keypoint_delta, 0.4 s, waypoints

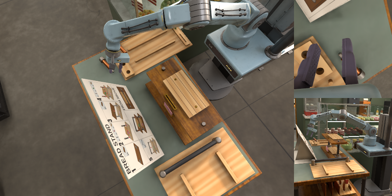R -210 717 386, -23 86 -46, -91 -36 -22, 35. Base. Camera 853, -5 95 32, 100 5 0

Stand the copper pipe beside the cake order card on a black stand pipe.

R464552517475517608488524572 B500500500
